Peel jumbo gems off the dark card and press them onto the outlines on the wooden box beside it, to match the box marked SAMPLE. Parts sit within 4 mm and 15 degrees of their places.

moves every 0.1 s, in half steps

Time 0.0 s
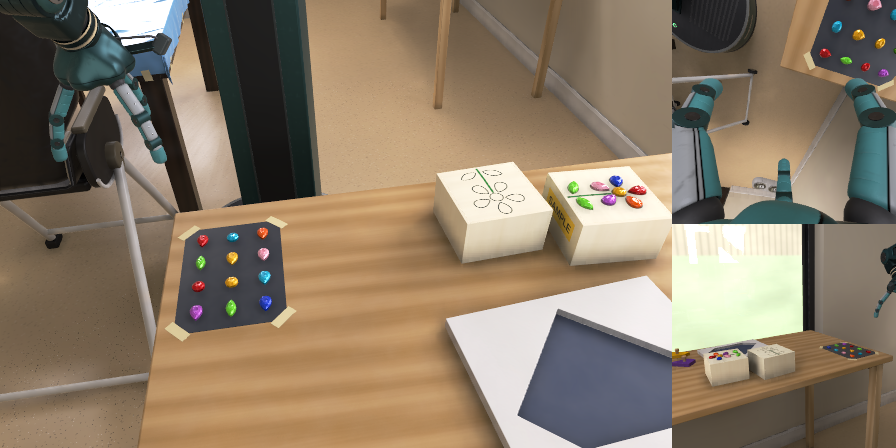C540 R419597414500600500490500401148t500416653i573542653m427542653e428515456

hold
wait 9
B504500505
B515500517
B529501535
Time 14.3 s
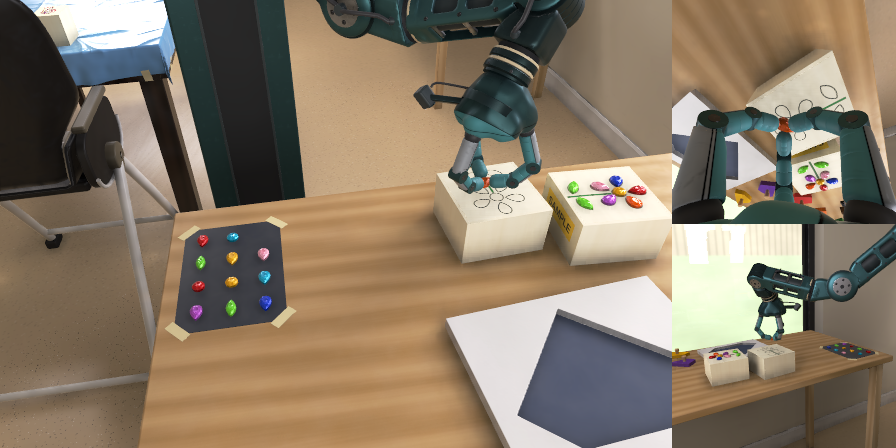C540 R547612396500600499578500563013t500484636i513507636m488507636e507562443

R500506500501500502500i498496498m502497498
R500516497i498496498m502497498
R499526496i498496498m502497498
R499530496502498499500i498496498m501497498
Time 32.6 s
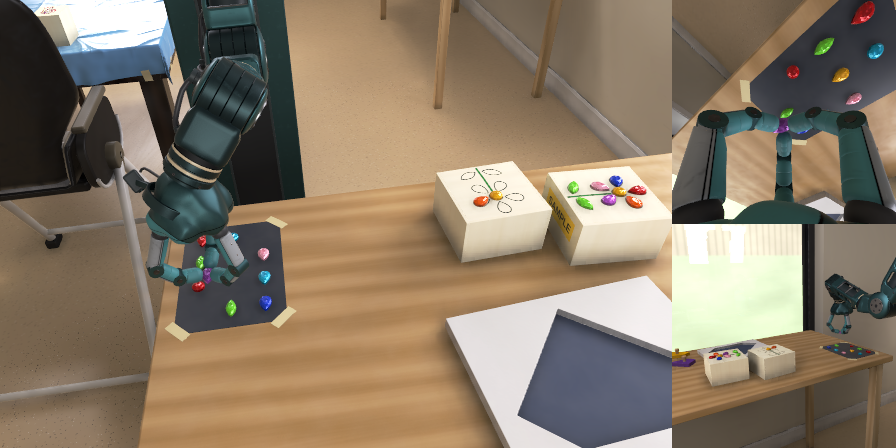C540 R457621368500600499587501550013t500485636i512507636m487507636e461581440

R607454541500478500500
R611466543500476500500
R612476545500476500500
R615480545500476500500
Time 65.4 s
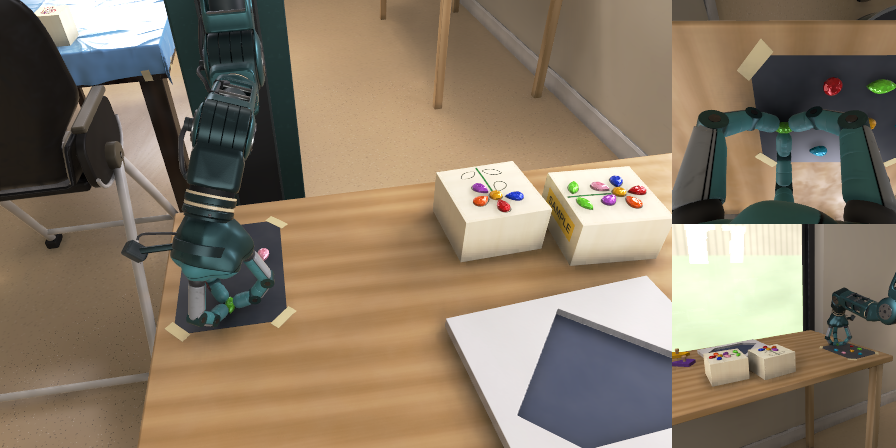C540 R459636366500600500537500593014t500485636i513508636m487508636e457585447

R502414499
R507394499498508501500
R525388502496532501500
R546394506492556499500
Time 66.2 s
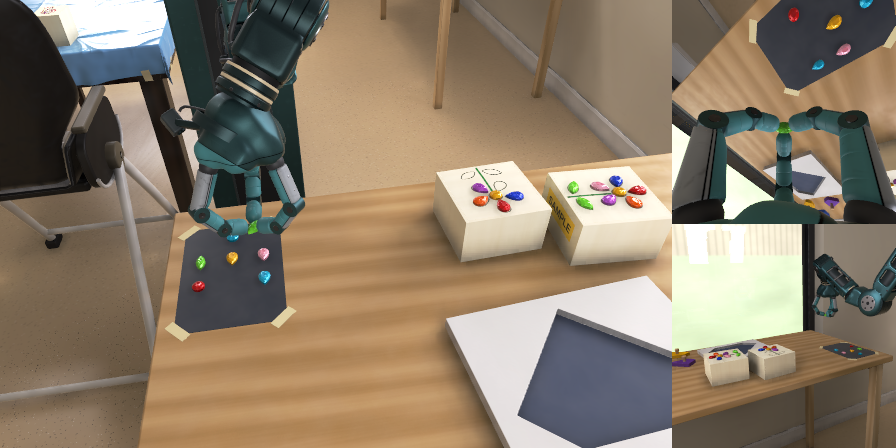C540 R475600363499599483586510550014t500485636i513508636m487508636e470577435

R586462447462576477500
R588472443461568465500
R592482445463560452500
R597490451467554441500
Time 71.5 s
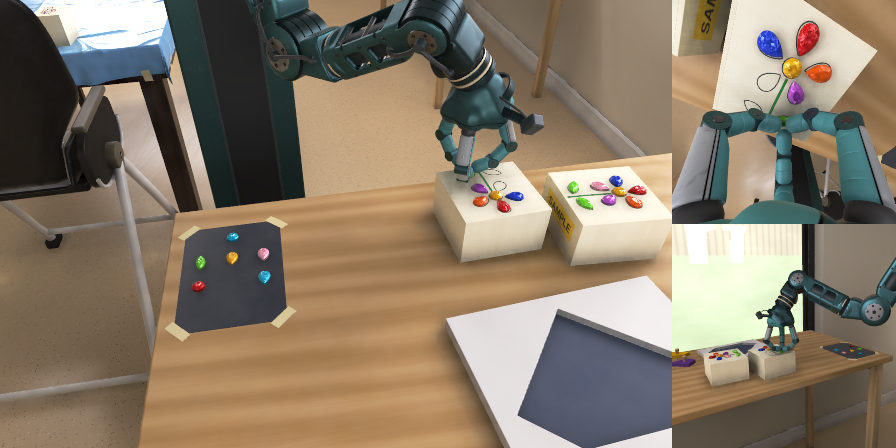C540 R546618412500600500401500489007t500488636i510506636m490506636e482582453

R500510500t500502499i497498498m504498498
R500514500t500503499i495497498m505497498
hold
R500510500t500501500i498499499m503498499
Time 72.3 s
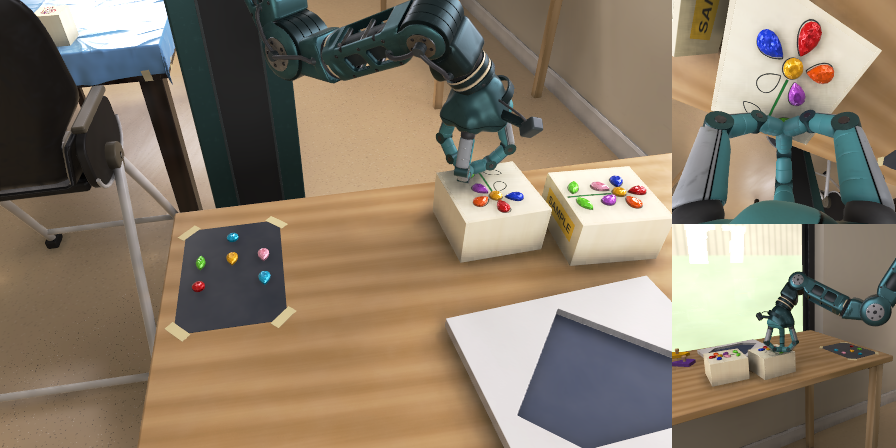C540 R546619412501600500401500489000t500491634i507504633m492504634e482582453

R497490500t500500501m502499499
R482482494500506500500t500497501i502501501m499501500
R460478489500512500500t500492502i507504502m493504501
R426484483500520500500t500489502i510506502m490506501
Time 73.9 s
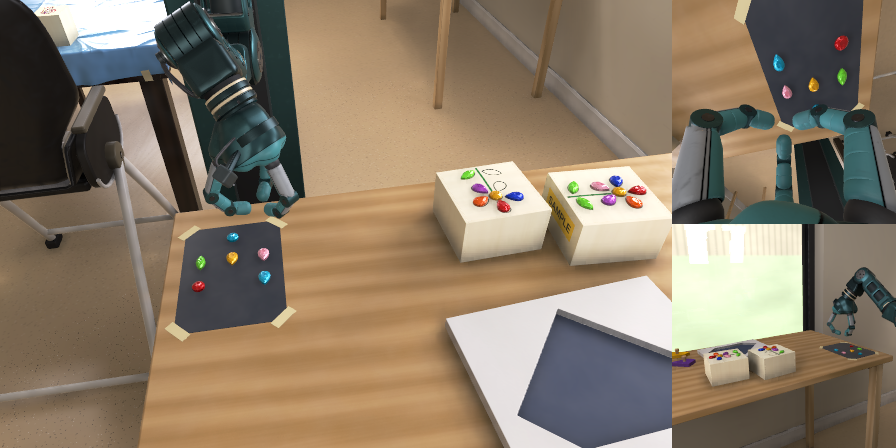C540 R466618393501600500423500564024t500479637i517510637m483510637e454590463

R384532469498534501500
R397542473498530501500
R418550479500524503500
R450548487500514503500
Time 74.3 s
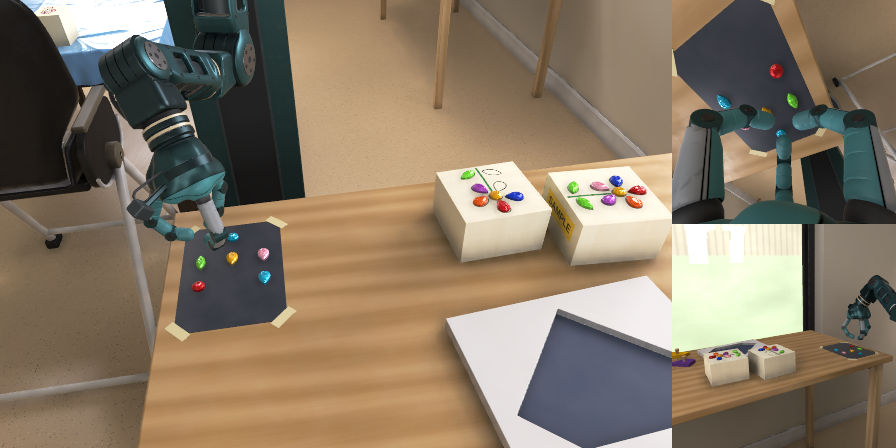C540 R447627388501600501437500578024t500479637i517510637m483510637e450590463

R476538494
R493522498498502501500i501500500
hold
hold
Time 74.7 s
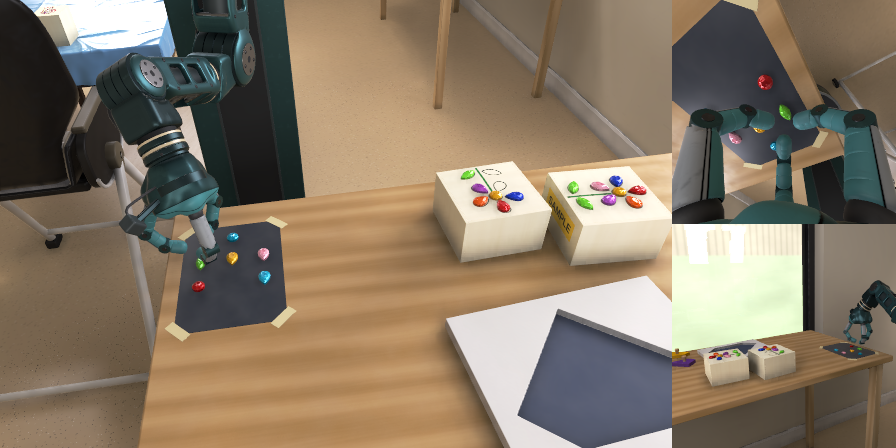C540 R445630388500600500438500579024t500479637i518510637m483510637e449590464

hold
R503510500
R503522503
R503530503
R501528502
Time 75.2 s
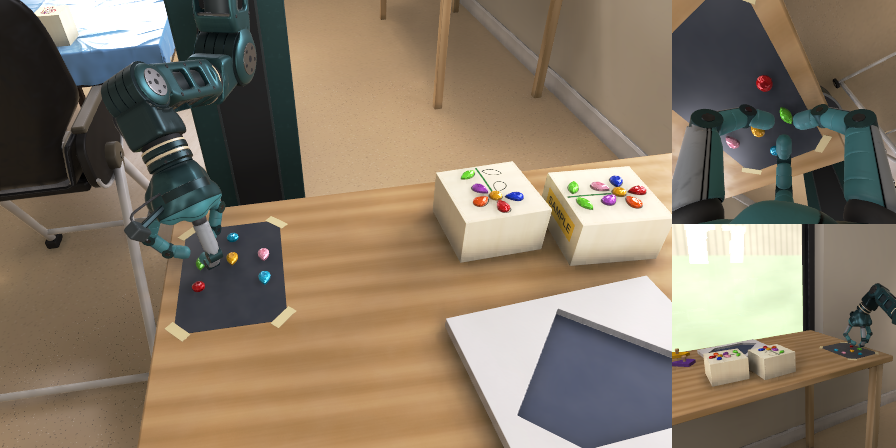C540 R445633388500600500438500579024t500479637i518510637m483510637e450590465

R500524500
R500520500t500503500i497498500m503499500
R500514500t500505500i495497500m504497500
R500508500t500505500
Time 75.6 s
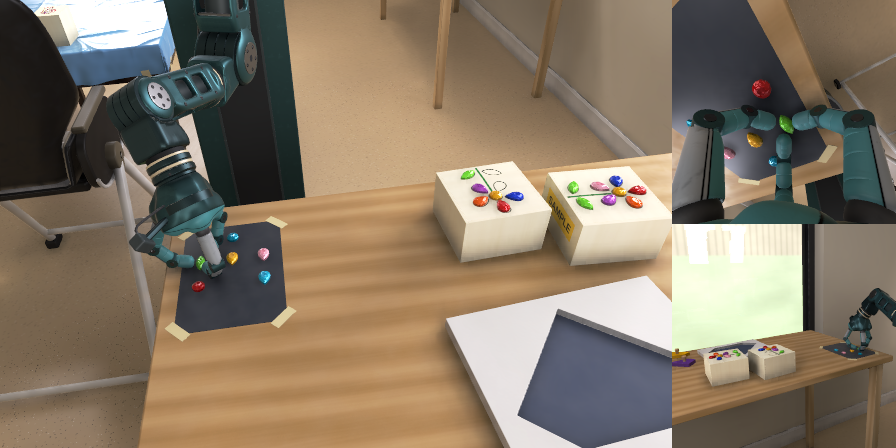C540 R445638388500600500438500579020t500482637i516509637m484509637e450590466

R500504500t500504500i495497500m505497500
Rt500504500i499500500m504497500
R501504502t500504500m501500500
Rt500504500
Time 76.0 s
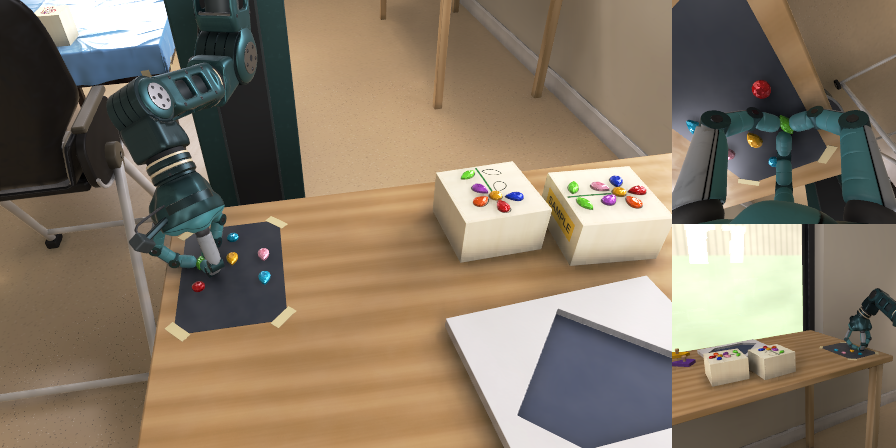C540 R445638388500600500438500579013t500486637i514508637m487507637e450590466

Rt500501498i496498498m503498498
Rt500502497i493496496m506497496
Rt500502497m506496496
R498500501
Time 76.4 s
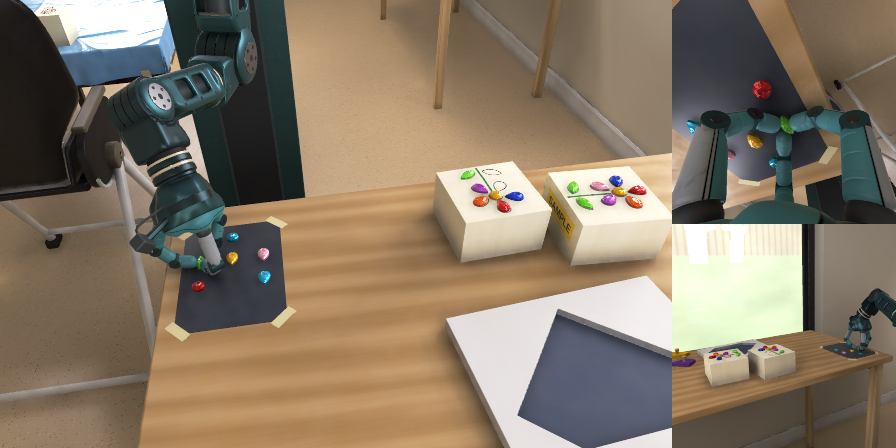C540 R445638388500600500438500579013t500487636i514508636m487507636e450590466

R498498501
R500494500
R501488502
R503470500m506497496
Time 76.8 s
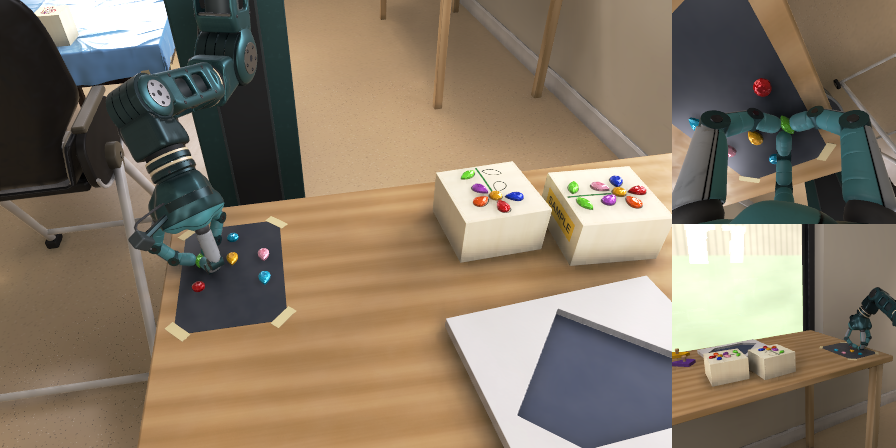C540 R445637388500600500438500579013t500487636i514508637m487507637e450590466

R507450502500498500500m506497496
R531430506500490500500
R558422514500482500500
R586428520500474500500
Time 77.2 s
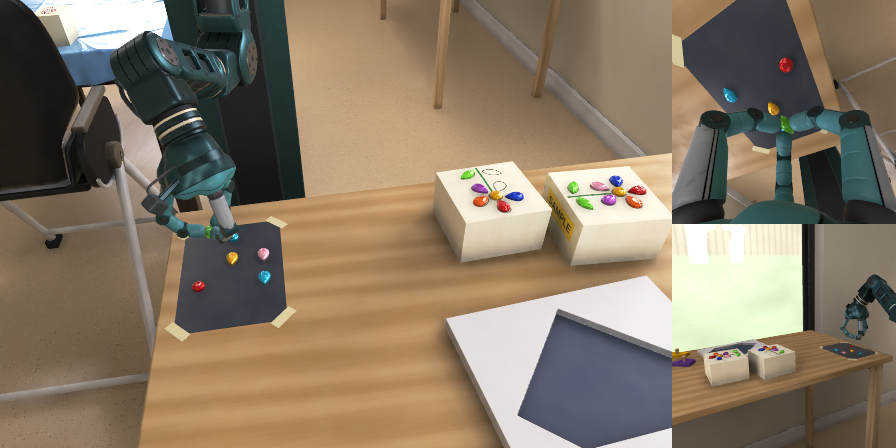C540 R453622390500600499432500573013t500487636i514508637m487507637e451590464

R604440526502468499500
R617456528502464499500
R621468530502462499500
R624476530502462499500
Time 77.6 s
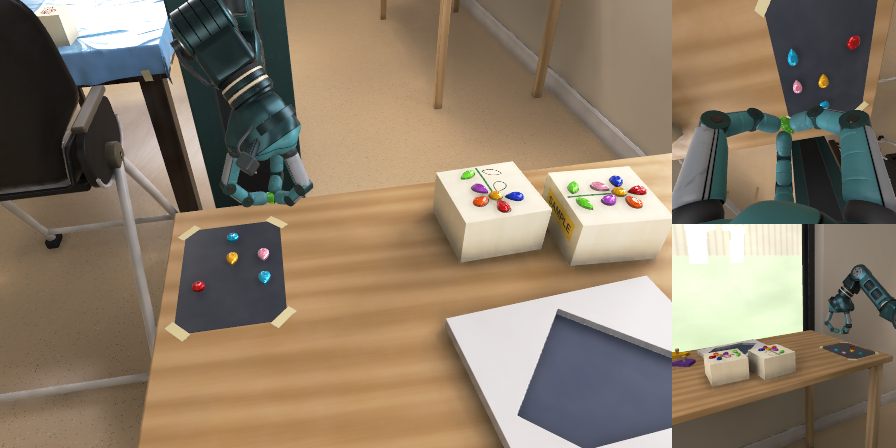C540 R477614396500600500415500553013t500487636i514508637m487507637e455590462

R626482530502462499500
R626486530502462499500
R626490530502462499500
R626492530502462499500t500502499m507498496
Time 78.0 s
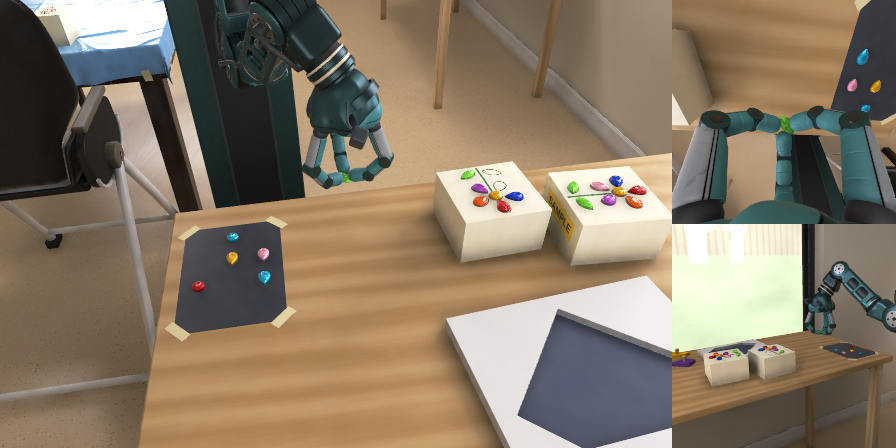C540 R503611402499600500404499529013t500487636i514508637m487507637e462588459

R626494530500460497500m507498496
R626496530500460497500m507498496
R628498529500460497500m507498496
R628500529499462498500m506498496
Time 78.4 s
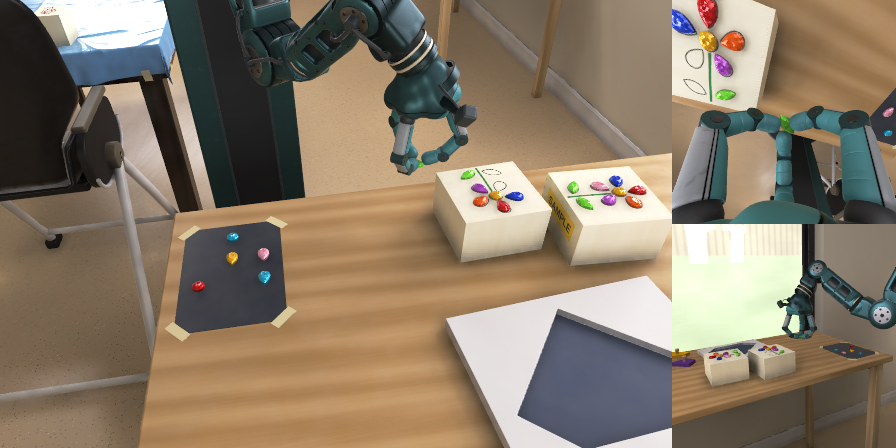C540 R526610408499600500400499504013t500486636i514508637m488507637e473585454

R625502529499462498500m507498496
R614502528502466499500m507498496
R600504524502470499500i492496495m507498496
R574506517500478497500i492496495m506499496
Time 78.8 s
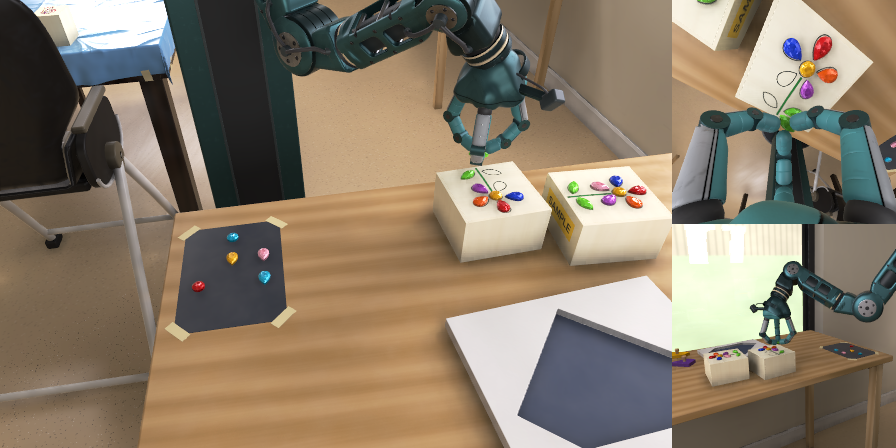C540 R551611414499600500403499478012t500486636i514508637m489506636e487579450

R547508510500484497500i492496495m505499497
R522506505m505499497
Rm505499497
Rm505499497
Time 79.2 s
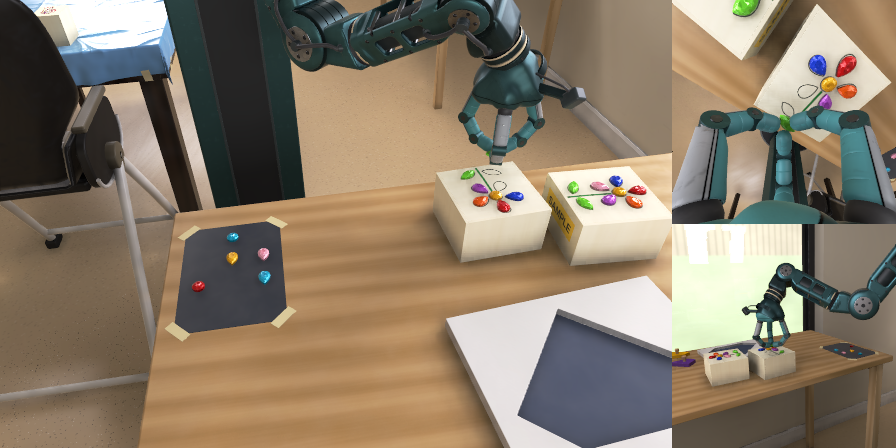C540 R556612415500600500404500473012t500486636i514508637m489506636e491577449

Rm505499497
Rm505499497
Rm505499497
R499504498i492495494m505500497
R497514497m505500497
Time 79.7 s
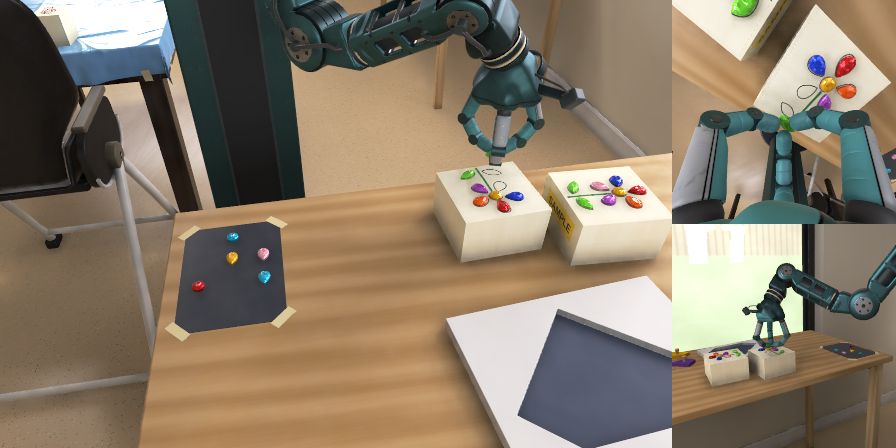C540 R556612415500600500404500473012t500486636i514508637m489506636e490577449

R497524497m504500497
R497530497t500502499i493496495m503500499
R499528498t500501499i494496495m503501499
R499524498m502501499
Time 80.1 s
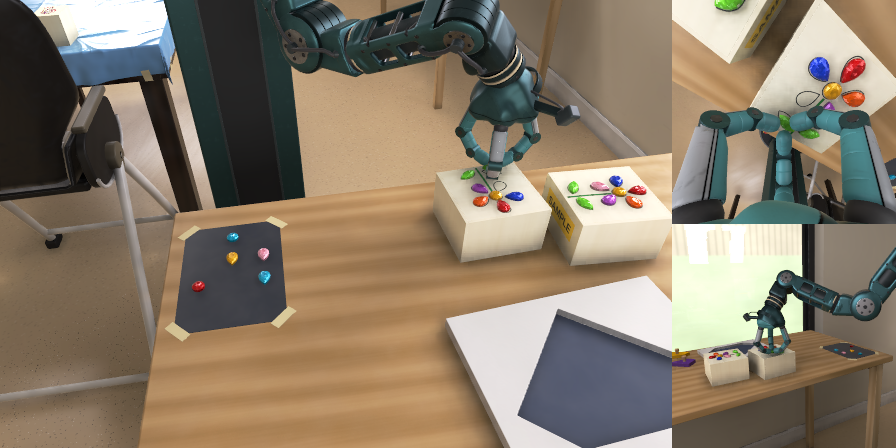C540 R555617415500600500404500473013t500486637i514508637m489507636e489578450

R500516500i493496495m503501499
R500510500m503500499
R500506500t500501499i497498498m502500499
Rt500501500i500500501m501500500
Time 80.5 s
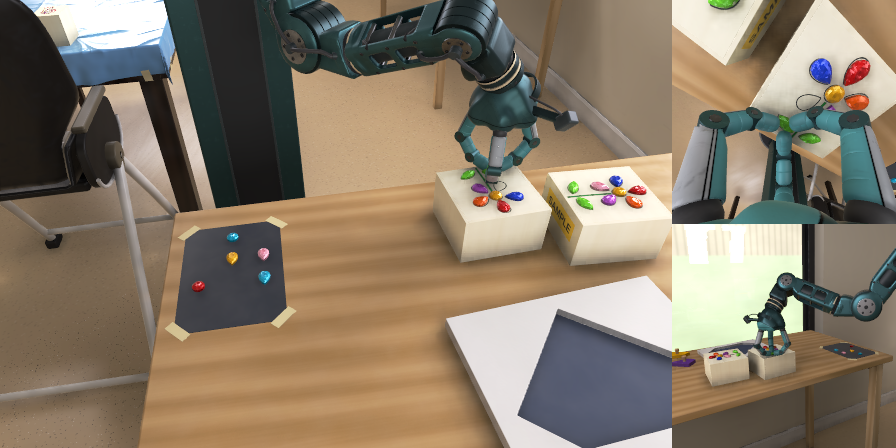C540 R555620414500600500404500473013t500485636i514508636m488507636e489578450

Rt500499500i501501500m499500500
Rt500498500i502501500m498501500
Rt500497500i503502500m497501500
hold
Rt500497501
Rm498501501
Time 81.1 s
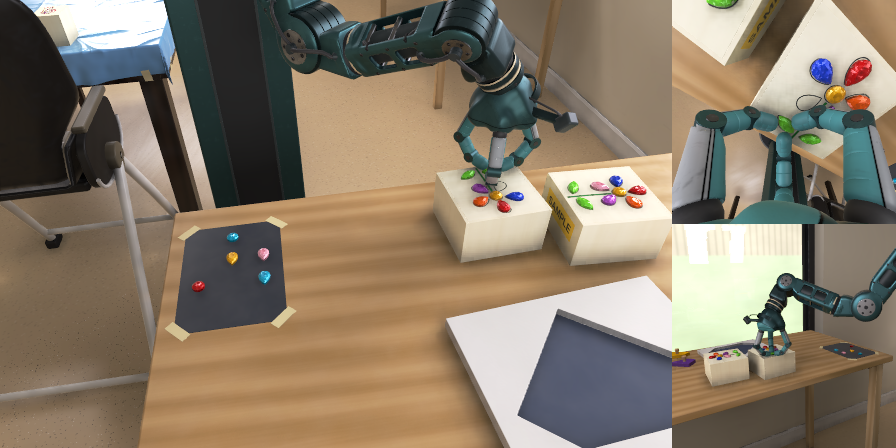C540 R555620414500600500404500473018t500483636i516509636m486508636e489578450

R501500502i501501501
R501498502
R500494500
R500488500
R500486497t500505500i495497500m504497500
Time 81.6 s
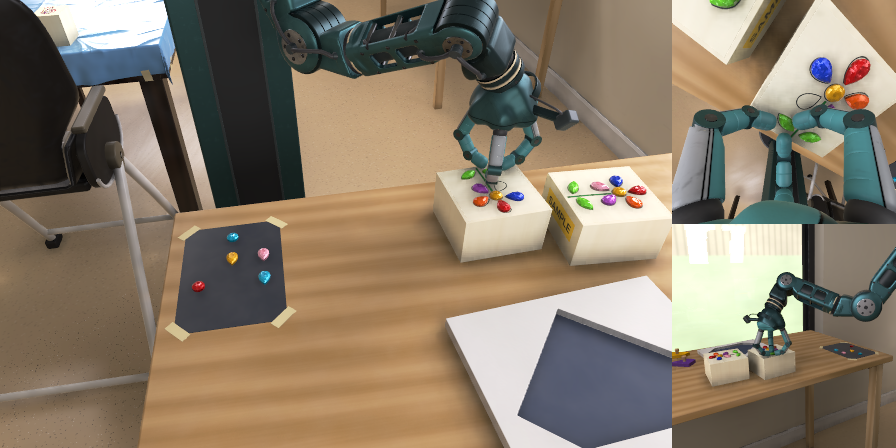C540 R555619415500600500404500473021t500481637i517510637m485509637e489578450

R499490496
Rt500505500m505497500
Rt500505500i495497500m504498500
R499502498t500500499i499499499m501499499
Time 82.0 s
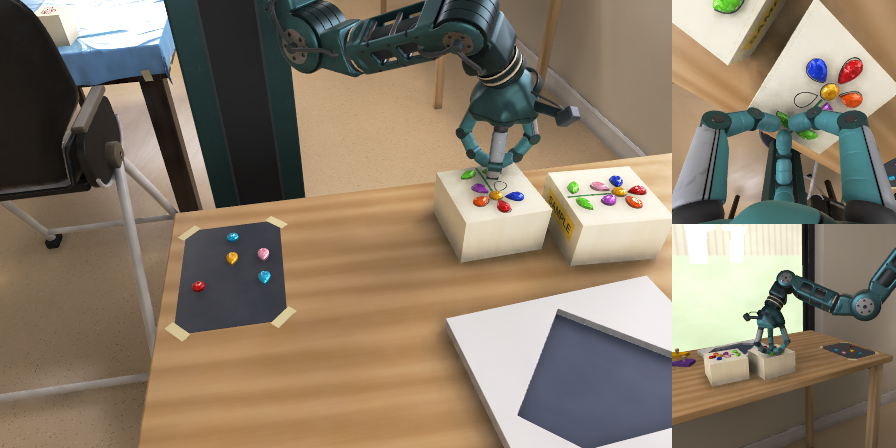C540 R555618414500600500404500473009t500487637i512507637m490506637e489578450

R499504498t500502498i496498497m504498497
R500508500t500502500i498499500m501499500
R500514500t500502499i498499499m502499499
R500514500t500502499i497498498m503498498
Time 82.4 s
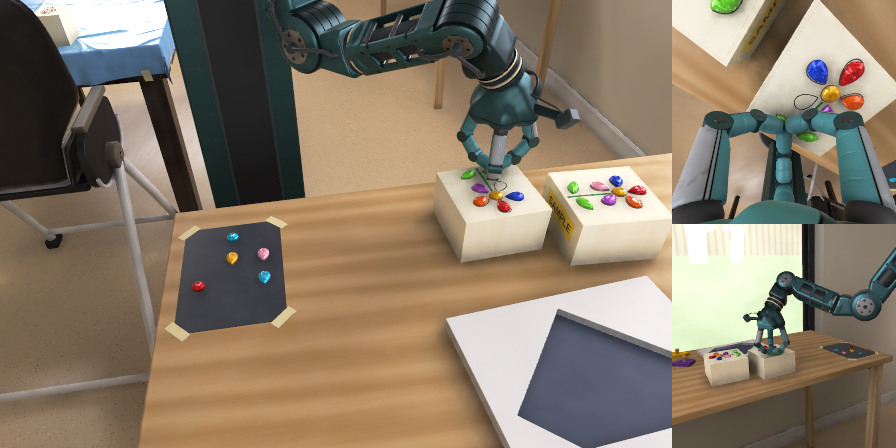C540 R555618414500600500404500473003t500490635i509505636m492504635e489578450

Rt500502499i495497497m505497497
Rm504498498
hold
R498510501
R498504501
R498496501
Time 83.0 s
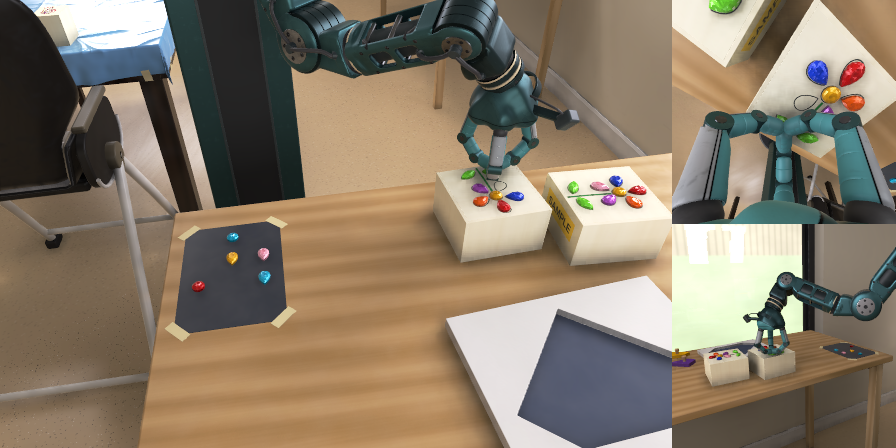C540 R555619414500600500404500473000t500491634i508504634m494503634e489578450

R489486499t500500501i498499499m501499499
R472480495500506500500t500495501i503502500m496502501
R444480486499512498500t500490502i509505501m490506502
R414484478500518500500t500489502i510506502m489506503
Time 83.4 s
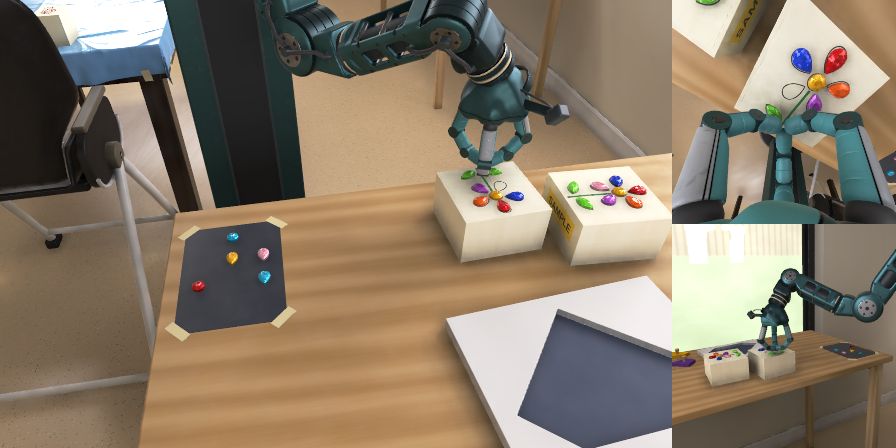C540 R552616413500600500403500476003t500488635i509505635m492504634e486580450

R392490473500524500500t500493501m491505502
R382496470500526500500
R376500470501528502500
R376502470500528503500
